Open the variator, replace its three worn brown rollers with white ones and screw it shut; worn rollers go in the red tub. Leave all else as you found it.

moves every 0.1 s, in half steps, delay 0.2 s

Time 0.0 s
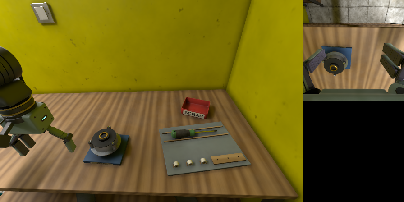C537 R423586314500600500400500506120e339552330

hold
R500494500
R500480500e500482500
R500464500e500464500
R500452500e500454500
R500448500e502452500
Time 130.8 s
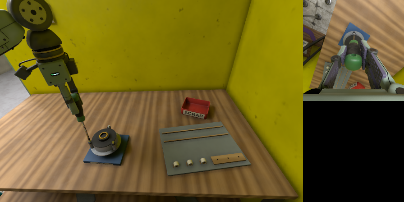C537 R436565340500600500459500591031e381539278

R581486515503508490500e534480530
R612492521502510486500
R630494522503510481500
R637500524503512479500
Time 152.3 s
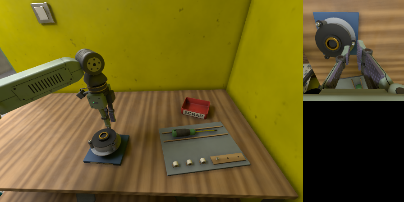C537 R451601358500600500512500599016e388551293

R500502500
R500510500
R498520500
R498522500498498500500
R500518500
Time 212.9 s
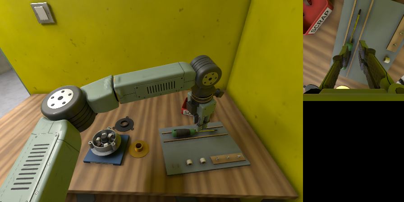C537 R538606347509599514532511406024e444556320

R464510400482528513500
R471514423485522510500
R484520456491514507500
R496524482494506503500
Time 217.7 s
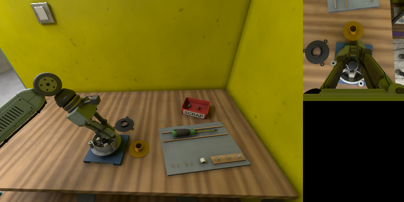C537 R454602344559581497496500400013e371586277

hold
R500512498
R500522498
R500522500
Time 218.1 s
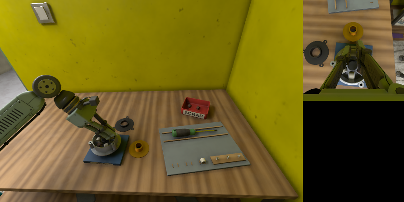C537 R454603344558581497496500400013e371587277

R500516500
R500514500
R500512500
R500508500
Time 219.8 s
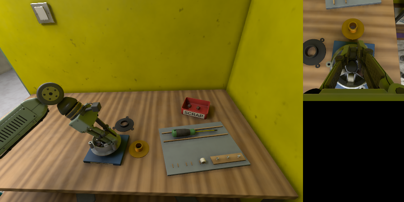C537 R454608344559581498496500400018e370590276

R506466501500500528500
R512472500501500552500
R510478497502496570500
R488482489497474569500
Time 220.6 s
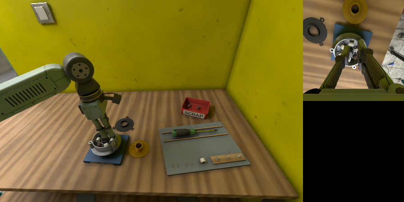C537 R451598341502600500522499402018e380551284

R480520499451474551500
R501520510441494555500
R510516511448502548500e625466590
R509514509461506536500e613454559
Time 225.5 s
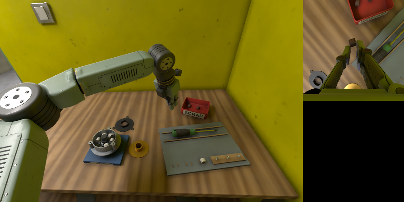C537 R522600382519593531573508432013e432551318

R609524562513492488500
R594522554513494490500
R574522542511496492500
R542524525
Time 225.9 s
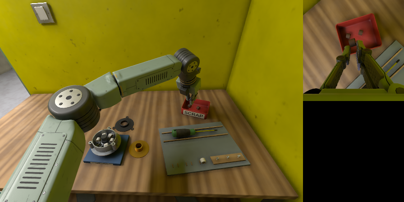C537 R548605395525588540577507437013e455558321

R514526510504498497500
R500518502
hold
hold
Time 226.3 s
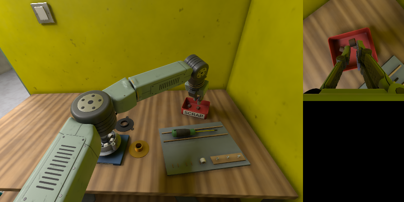C537 R551609397526586543578507438013e460561321

hold
R500518500
R500536500
R500546500
R500544500
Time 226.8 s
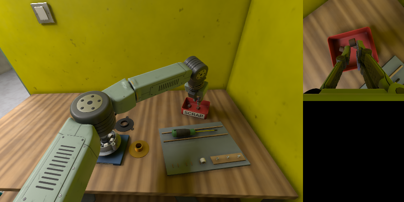C537 R551613397526587543578507438013e460563321

R500532500
R500522500
R500512500
hold
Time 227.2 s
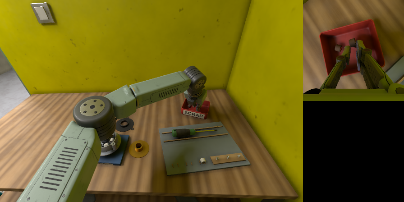C537 R551620397526586543578507438013e459566322

hold
hold
R500500500500500500500
hold
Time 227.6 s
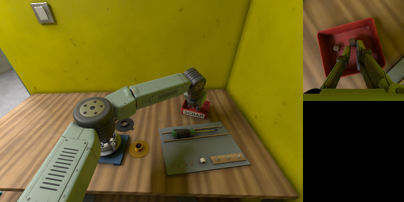C537 R552620397527586543578507438013e459566322

hold
hold
R500502500500500500511
hold
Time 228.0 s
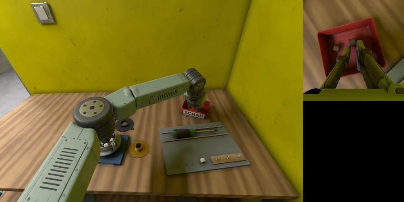C537 R552620397527586543578507438013e459566322

hold
hold
hold
hold
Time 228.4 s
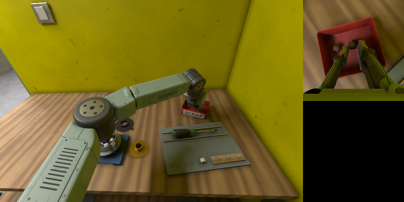C537 R552620397527586543578507438024e459566322

R498478502498500502500
R498458498499502504500
R494446475497508506500
R488452445493514511500
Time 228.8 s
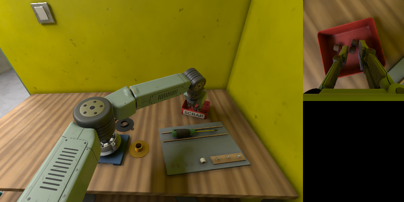C537 R551616397526587542578507437024e460564322

R482460412491524519500
R476474384487532526500
R474484370485538526500
R472490367481540527500
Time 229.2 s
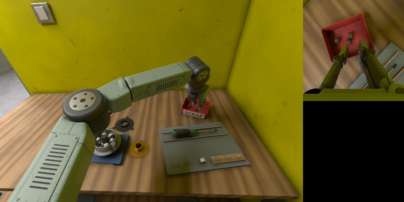C537 R548608383522591535567512427024e453556320

R472494367480540527500
R472498367479540525500
R472502369479540521500
R474506370478540519500
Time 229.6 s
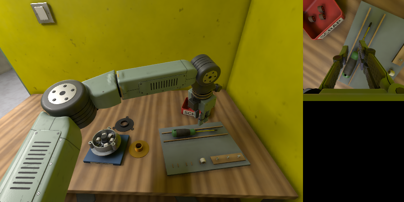C537 R542606351510598517537512408024e448550319

R476510386480534517500
R482514412482528513500
R489522449487516508500
R495526480494506503500
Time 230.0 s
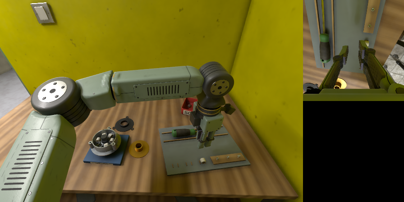C537 R537607329502600504514504401024e446550319

R499518494
hold
hold
R502516500
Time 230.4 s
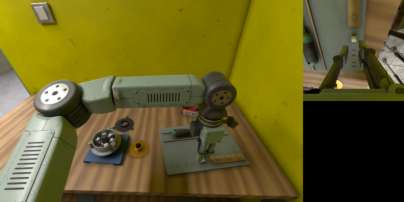C537 R536611325500600500509500400024e446552319

R504530499500502500500
R504534499
R502528500
R500522500
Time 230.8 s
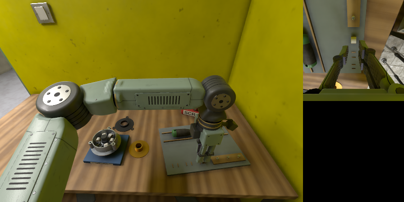C537 R536615325500600500508500400024e446554320

R498518500
R500510500
hold
hold
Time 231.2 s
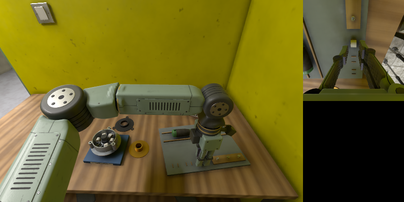C537 R536620325500600500508500400024e446556320

hold
R500500500500500500486
hold
hold
hold
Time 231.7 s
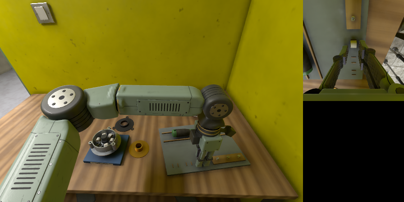C537 R537620325500600500508500400020e446556320

hold
hold
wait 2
R500478500
R494456501500498500500
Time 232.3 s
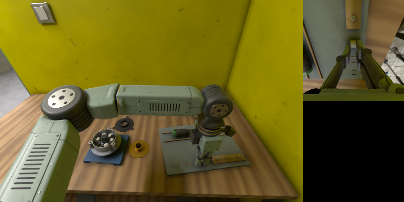C537 R537620325500600500508500400013e446556320

R468446504500492500500
R436444507500486500500
R405450511498480500500
R383456514498474502500
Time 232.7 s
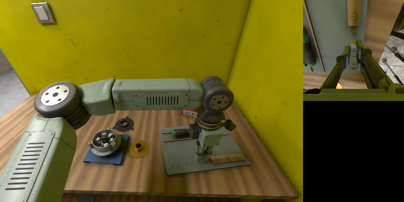C537 R530609325501600500513500401013e439550318

R375464515498472502500
R375468515500472502500
R373474516498470500500
R369478516498470500500
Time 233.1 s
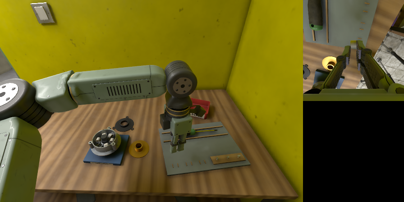C537 R504601329500600500533500406013e415545310

R367482516498470502500e400506437
R367486516500470502500
R371492516500472502500
R371498516498472502500
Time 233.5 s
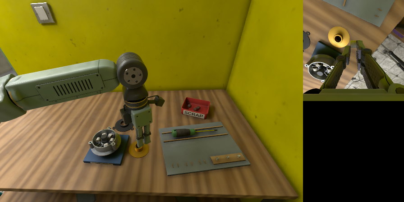C537 R476596332501600500553500415013e393546296

R369504516498470502500
R375508517497472505500
R407514517477478523500
R450520515456486544500
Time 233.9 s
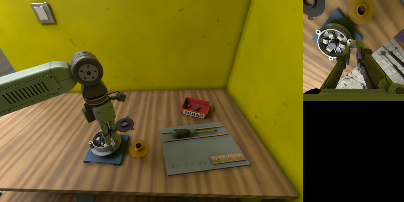C537 R448597336500600499570500428013e378549281

R488518516449494552500
R504514512452500547500e610478596
R507512507464502535500e592476566
R507514505477502523500e568474537
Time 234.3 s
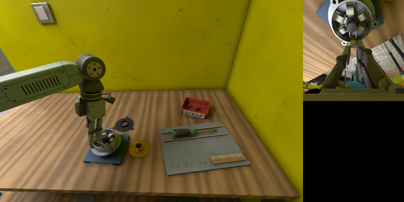C537 R442601338470589465574499433013e395544297

R505508503489500512500e537482517
R502502502
R500500500
hold
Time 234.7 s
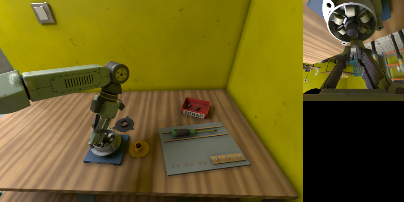C537 R443602339460581456574500433013e405540302

R500502500
R500510500
R500520500
R502522500
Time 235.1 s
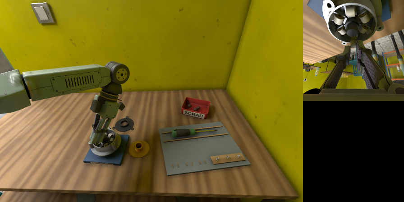C537 R443603339460581456574500433013e404540302

R502518500
R500514500
R500512500
hold
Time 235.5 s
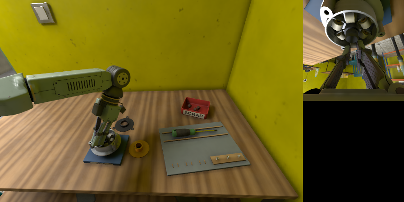C537 R443607339460581456574500433013e404542303

hold
R500500500
hold
hold
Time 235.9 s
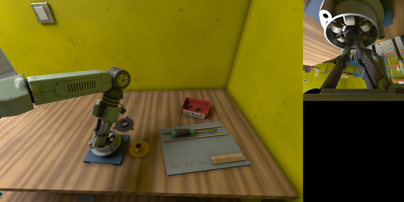C537 R443608339460581456574500433013e404543303

hold
R500500500500500500510
R500500500500500500504
hold
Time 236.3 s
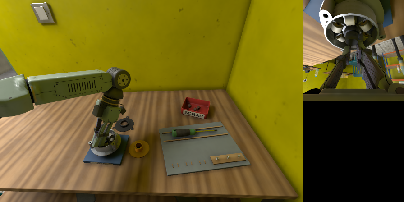C537 R443608339460581456574500433014e404543303

hold
hold
hold
R500490500500500500528
R498480500502500498500
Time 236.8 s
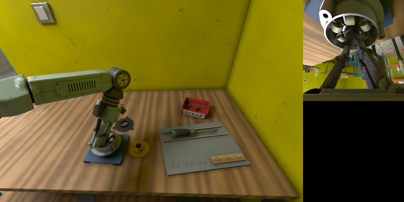C537 R443608339460581456574500433018e404543303

R498472498507500493500
R497470494516500486500
R495472493531500474500
R493480491541500462500
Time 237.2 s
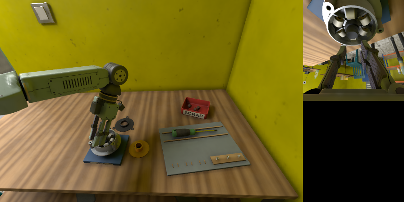C537 R442602338467587464574500433046e400539298

R493484493545500458500e397528409
R496484499541500460500e406552422
R501486510530500472500e440538448
R508488517520500483500
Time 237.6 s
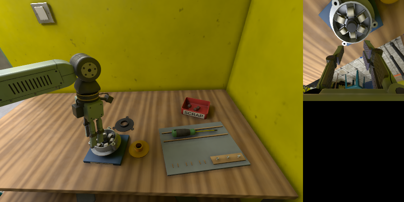C537 R441598338495600494574500433046e381542280

R508496513509500491500
hold
R500500500
hold
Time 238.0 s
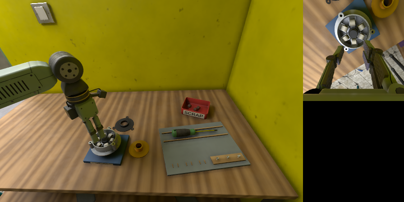C537 R442597340500600500574500433046e377545277

R502498500
R514488502500498500500
R533476504
R557468506500496500500
R578470507500494500500e544492553
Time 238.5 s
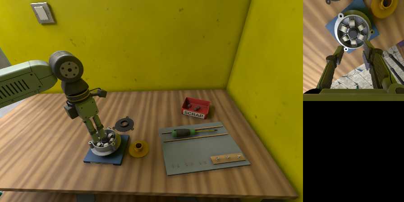C537 R446594340500600500575500433046e380543279

R596498509500494500500e550514570
R602532510500494500500e556518571
R592560509500494500500
R580578507500494500500
